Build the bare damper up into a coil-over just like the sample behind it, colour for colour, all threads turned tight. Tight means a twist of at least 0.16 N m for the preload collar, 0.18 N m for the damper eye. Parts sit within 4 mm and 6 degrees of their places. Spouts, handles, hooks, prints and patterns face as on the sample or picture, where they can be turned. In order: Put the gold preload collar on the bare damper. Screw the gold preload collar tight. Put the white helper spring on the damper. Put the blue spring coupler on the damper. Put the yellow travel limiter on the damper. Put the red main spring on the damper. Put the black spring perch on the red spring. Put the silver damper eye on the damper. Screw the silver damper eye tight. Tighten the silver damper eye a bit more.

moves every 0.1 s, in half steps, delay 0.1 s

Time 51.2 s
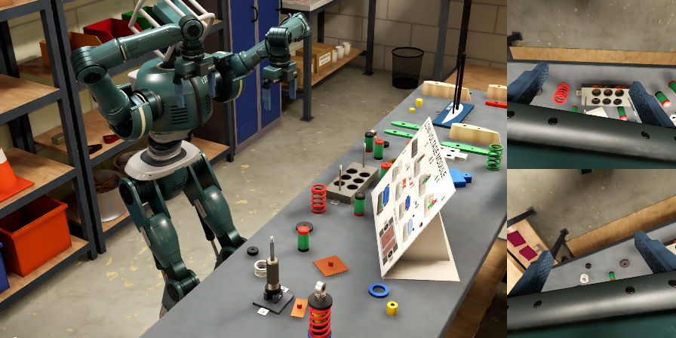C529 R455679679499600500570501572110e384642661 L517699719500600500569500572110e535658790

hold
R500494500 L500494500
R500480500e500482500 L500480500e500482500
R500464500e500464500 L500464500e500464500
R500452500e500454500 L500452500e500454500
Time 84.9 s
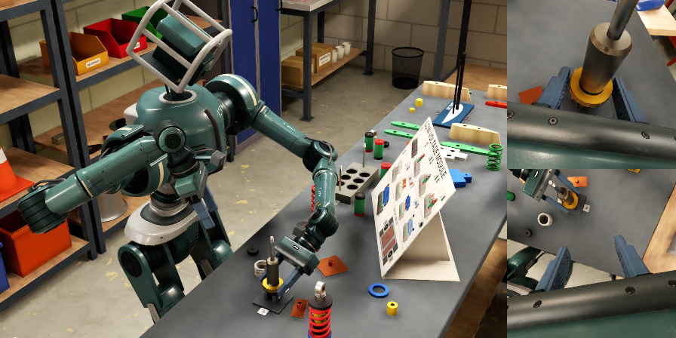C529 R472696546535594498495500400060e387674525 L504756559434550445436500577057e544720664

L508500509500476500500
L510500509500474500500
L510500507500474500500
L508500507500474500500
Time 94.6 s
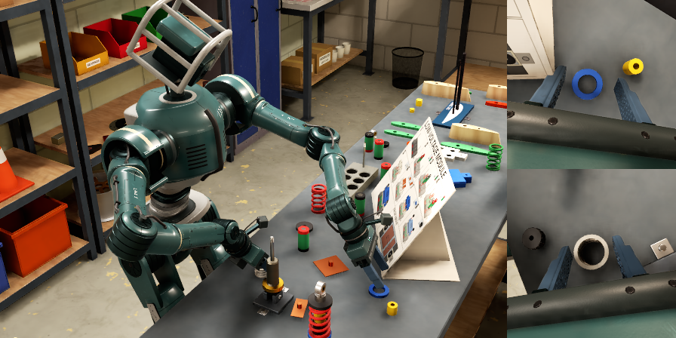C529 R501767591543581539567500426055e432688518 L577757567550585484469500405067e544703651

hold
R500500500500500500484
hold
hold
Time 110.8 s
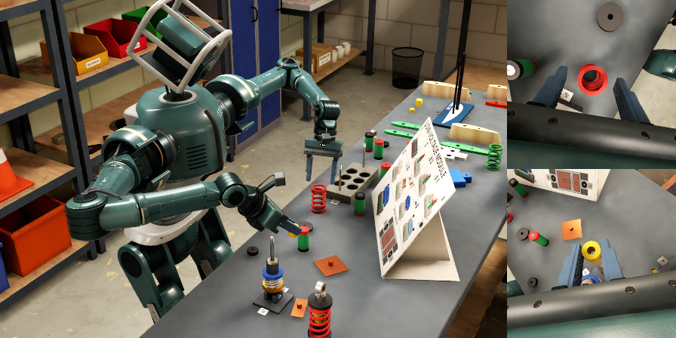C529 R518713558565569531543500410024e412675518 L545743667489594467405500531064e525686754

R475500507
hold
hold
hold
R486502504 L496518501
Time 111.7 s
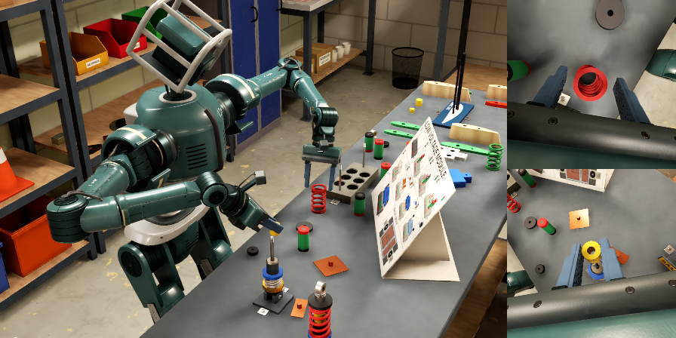C529 R508714560565569532545500411024e400677520 L543751666489594467405500531064e526686754

R497516503 L500522500
R500518500
R500524500
R500538500 L502500501
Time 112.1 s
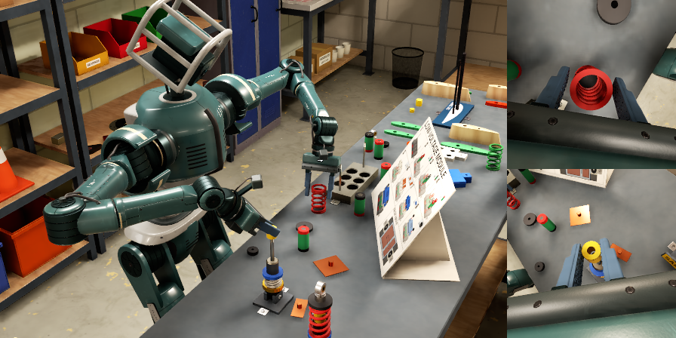C529 R507717561565569533545500411024e400678520 L543756667489594467405500531059e526687753

R500554500
R500562500
R500562500
R500550500
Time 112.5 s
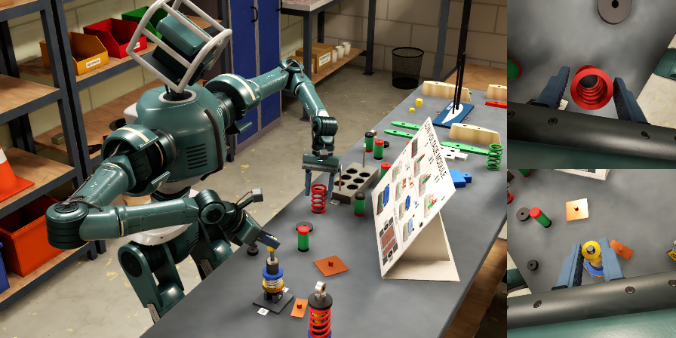C529 R507728561565569533545500411024e400681519 L544756667489594467405500531059e526687753

R500536500
R500518500
hold
L501500498500500500484
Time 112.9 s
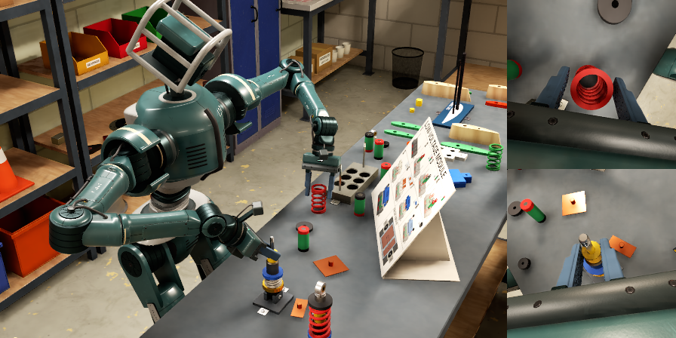C529 R507734561565569533545499411024e401682519 L544756667489594467405500531059e526687753

hold
hold
hold
hold
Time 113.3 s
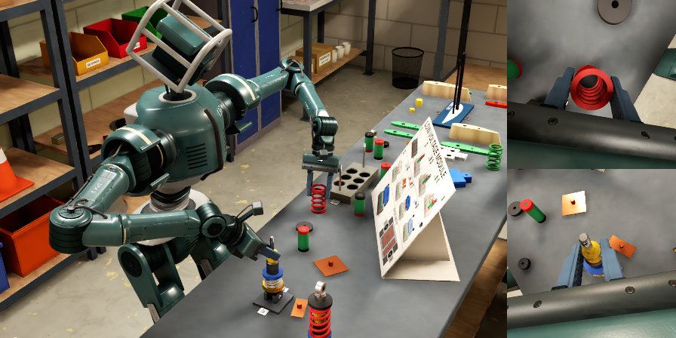C529 R507734561565569533545499411024e401682519 L544756667489594467405500531047e527687753

hold
L500500500500500500495
hold
hold
R500508500499500502516
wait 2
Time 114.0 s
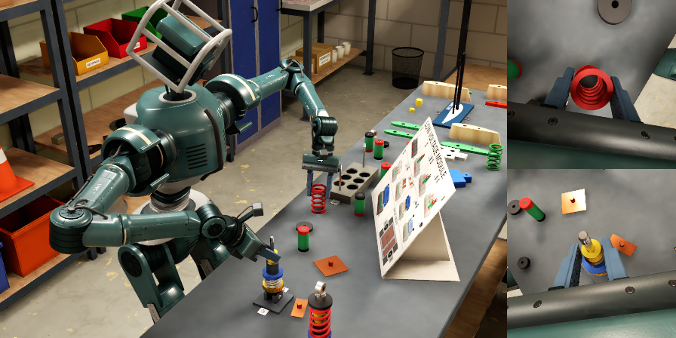C529 R507735561564569532545500411038e401683519 L544756667489594467405500531047e526687753

hold
R492490493500500500528 L502490494
R476478484 L503470484
R458466474499504502500 L505448464
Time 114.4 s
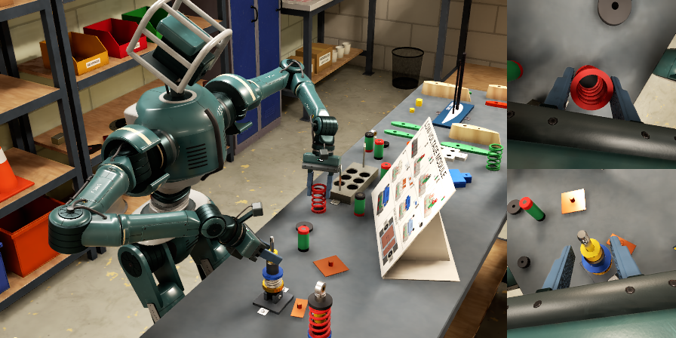C529 R505733559564569532545500411058e398683520 L544753665489594467405500531047e527687753

R445460461499512504500 L510432442
R444462451498522506500 L514426425e562500444
R448470446498530508500 L512430418e568490432
R454478441497536510500 L507432414e563490421
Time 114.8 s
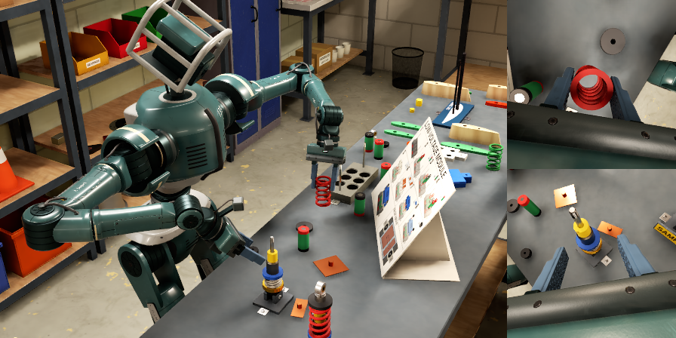C529 R495725551565572524534500406068e386684524 L546740653489594467405500531047e535688746

R458486436499536510500 L501436412e562490419
R463490433499536510500 L495440410e553486412
R466496430498536512500 L489442408e548482410
R466496430499536510500e481512513 L481442408e543476407
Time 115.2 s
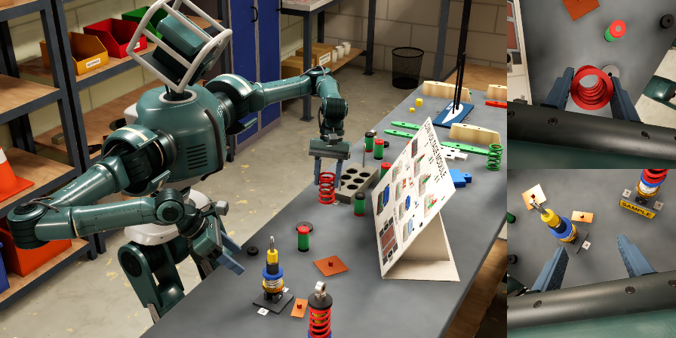C529 R485722535563578503505500400068e375687530 L546725631489594467405500531047e551684723

R464496430501536511500 L474446410e532472405
R466494441501532509500 L467448412500500500500e525470403
R475494459500522506500 L463450413e517470401
R485496476501512504500 L457454413e510468404
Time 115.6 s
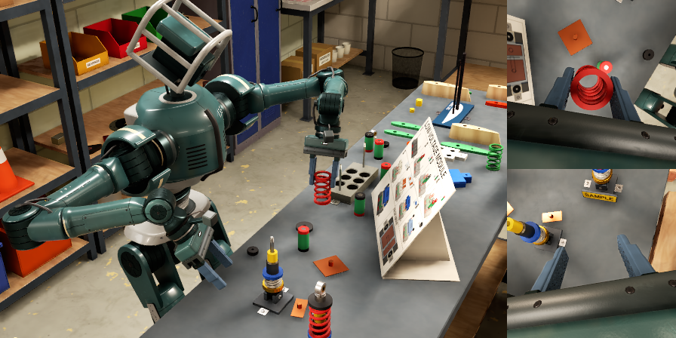C529 R479721524558581490483500401068e372689532 L540715614489594468405500531047e556679707

R492498491499506502500 L450458415
L443460417
R500500500500500500500 L440464418
L438468419
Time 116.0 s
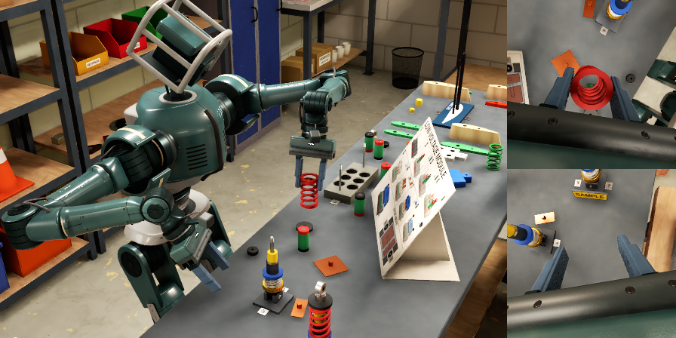C529 R477721521556582488479500402068e372689533 L528706594489594468405500531047e556671681

L434472418
L434480418
L433488415
L444496425
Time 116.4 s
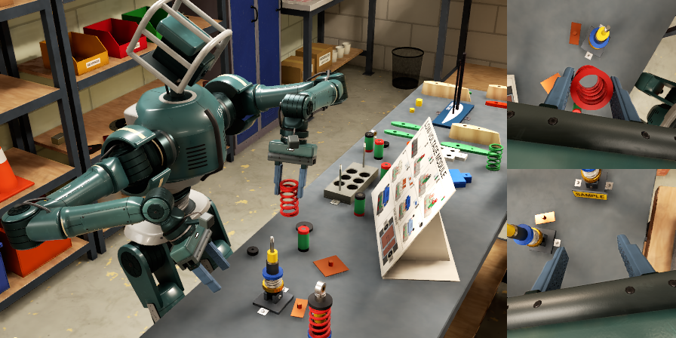C529 R477721521556582488479500402068e372689532 L514702575489594468405500531047e549666660

L465502445
L483504469
L495502488
hold
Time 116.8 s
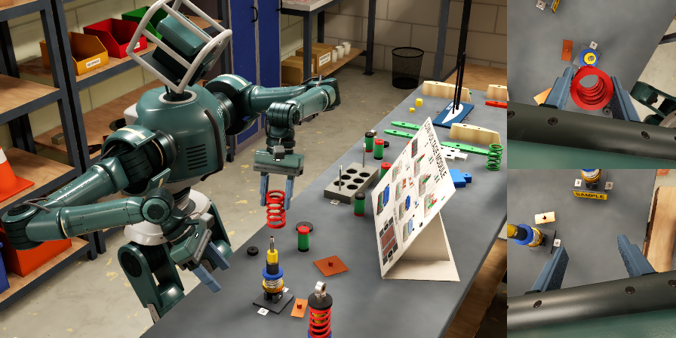C529 R477721521556582488479500402068e372689532 L509702567489594468405500531047e545665652

hold
hold
L495498484
L488500467
R500500500 L487506462
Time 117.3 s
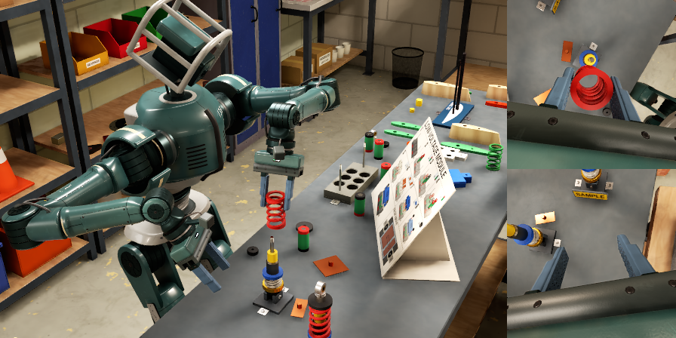C529 R477721522556582488479500402068e372689533 L508702565489594467405500531047e542666649

L489512469
L495520484
L499530496
L500548500
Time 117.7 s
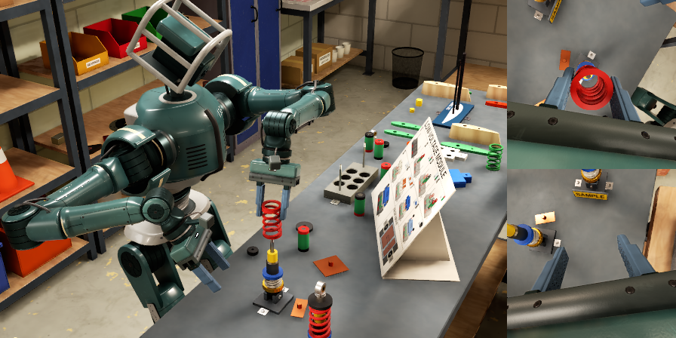C529 R477721521556582488479500402068e372689532 L506705559489594468405500531047e540667645

L500566500
L500576500
L499576502
L499568502
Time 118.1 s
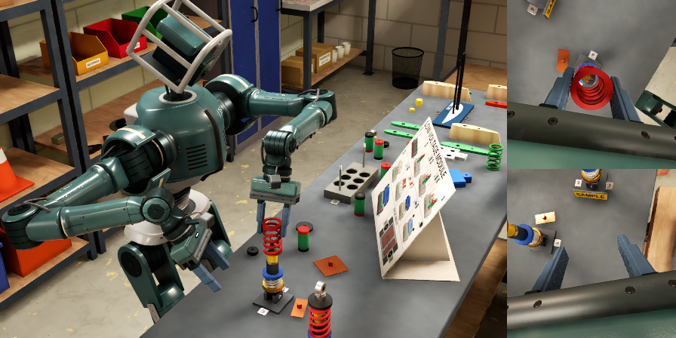C529 R477721521556582488479500402068e372689532 L506718559489594467405500531047e542673645

L499556502
L500540500
L500524500
L500512500
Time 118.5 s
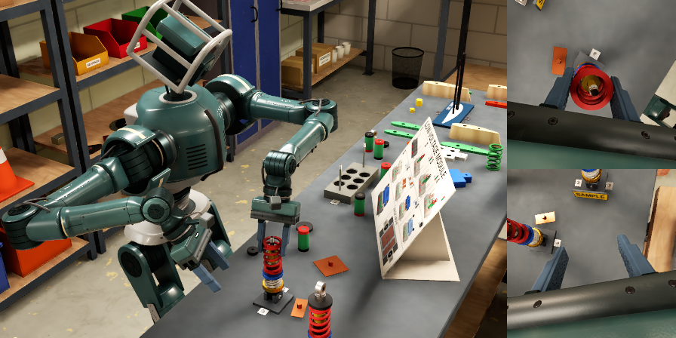C529 R477721521556582488479500402068e372689532 L506731559489594467405500531047e543680645

L499504502
hold
hold
L500504500502500501515
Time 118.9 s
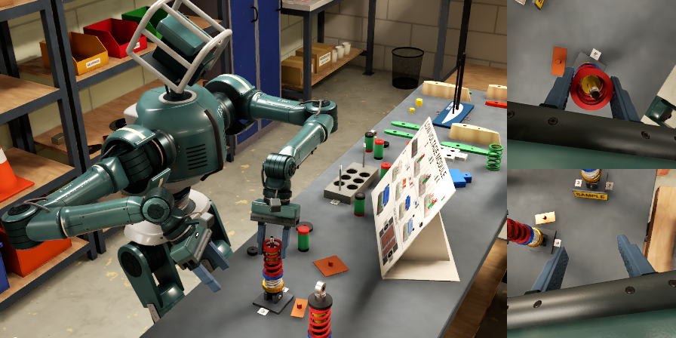C529 R477721522556582488479500402068e372689532 L506732559490594467405500531047e543680645

hold
hold
hold
R506492508 L505498512e507492511
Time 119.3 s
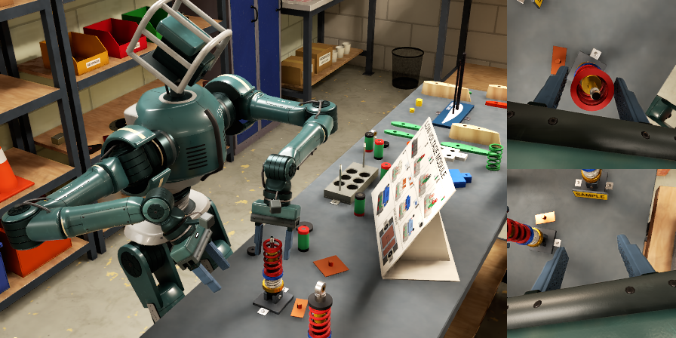C529 R477721521556582488479500402068e372689532 L506732559489594468405500531062e543680645

R515480524500498500500 L513494531e520490530
R532468544499494502500 L527490555500496500500e533490553
R549460562499492502500 L543488577500490500500e541486574
R562460575499492502500 L554488589500482500476
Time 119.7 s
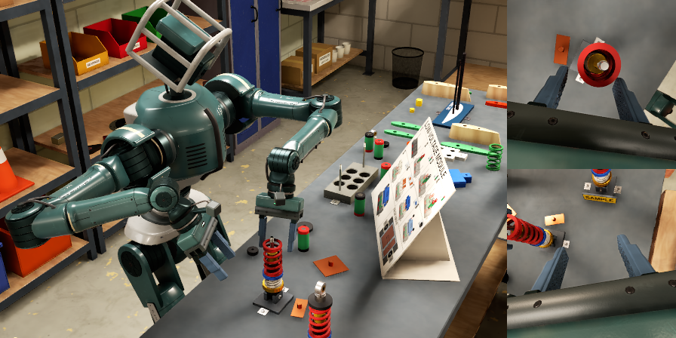C529 R484715530556582490483500402068e379684528 L512731570491594467404500528062e549678655

R569464579500492500500 L558488594500474500500
R571470580502492501500 L559490592502468501500
R571476581502492501500e603444474 L559492592502466501500
R569482581499492502500 L557492590500468500500
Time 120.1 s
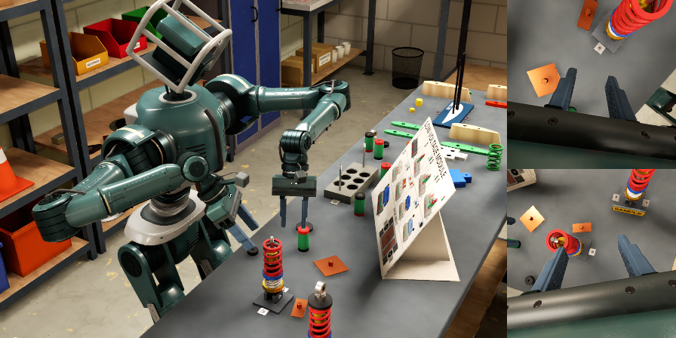C529 R497708545556583493488500401068e394677521 L522729588497594466400500509038e555676671

R567486585499492502500 L558492594500468500500
R564490588500492500500 L558494594502468501500
R562494589500492500500e608456511 L557494592502468501500
R559500592502492501500e608458522 L556494594502468501500
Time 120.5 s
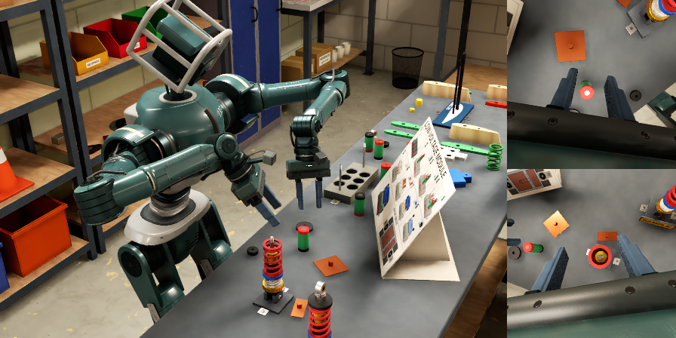C529 R513706566555583496494499400068e424663520 L536727610506594466402500482038e557676700

R557502592502492501500e604466529 L555496596503468499500
R553508597500490500500e606474536 L555496596503466499500
R548514599500490500500e602478543 L554496595500468500500
R542520599500492500500 L551498596500468500500
